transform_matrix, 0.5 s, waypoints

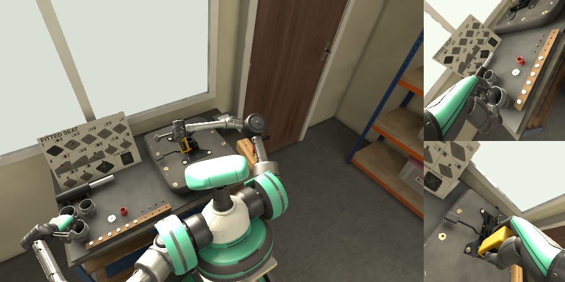R 547 -43 997, -2 -18 -98, 97 -22 2, 35, tips 16 21 124, 20 72 126, 4 71 125, -12 70 121, -28 86 110. L 389 521 907, 0 1 -100, -87 49 0, 10, tips 17 -29 106, 18 -65 107, 6 -43 74, -10 -40 66, -21 -39 59. Base. Camera -294 310 1914, 60 -38 -71, -52 -86 2
right matrix: 0.222 0.975 -0.019 0.547 0.959 -0.222 -0.176 -0.043 -0.176 0.021 -0.984 0.997; gripper: 0.035; thumb: 0.016 0.021 0.124; index: 0.020 0.072 0.126; middle: 0.004 0.071 0.125; ring: -0.012 0.070 0.121; little: -0.028 0.086 0.110
left matrix: -0.495 -0.869 0.004 0.389 -0.869 0.495 0.006 0.521 -0.007 -0.001 -1.000 0.907; gripper: 0.010; thumb: 0.017 -0.029 0.106; index: 0.018 -0.065 0.107; middle: 0.006 -0.043 0.074; ring: -0.010 -0.040 0.066; little: -0.021 -0.039 0.059
base: 0.000 0.000 0.000

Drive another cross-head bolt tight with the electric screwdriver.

right matrix: 0.222 0.975 -0.006 0.549 0.960 -0.220 -0.172 -0.044 -0.169 0.033 -0.985 1.001; gripper: 0.020; thumb: 0.016 0.061 0.109; index: 0.021 0.047 0.118; middle: 0.004 0.058 0.120; ring: -0.012 0.066 0.121
left matrix: -0.499 -0.867 0.005 0.390 -0.867 0.499 0.007 0.520 -0.009 -0.001 -1.000 0.907; thumb: 0.018 -0.029 0.106; index: 0.017 -0.065 0.107; middle: 0.006 -0.043 0.073; ring: -0.010 -0.040 0.065; little: -0.022 -0.039 0.060
